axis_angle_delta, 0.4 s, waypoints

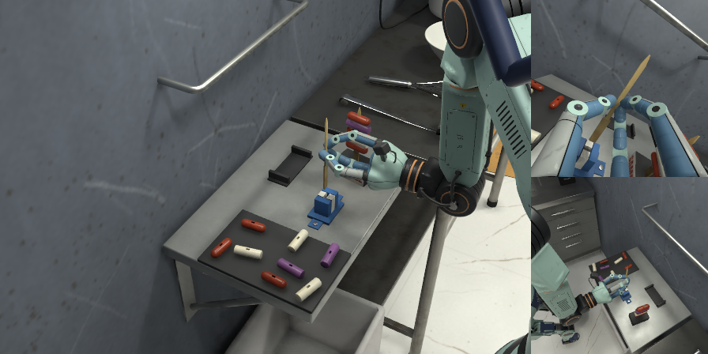R 481 -158 967, 98 20 1, 20 -98 0, 5, tips 0 -14 147, 8 5 146, -7 5 146. Base. Camera -53 632 1718, 50 -57 -65, -77 -64 -4

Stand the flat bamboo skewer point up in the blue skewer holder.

position: -0.4 -0.1 -1.2; rotation: 0.93 -0.36 0.00 0.7; gripper: 0.0; thumb: 0.0 0.3 -0.1; index: -0.2 -0.3 -0.1; middle: 0.3 -0.3 -0.2
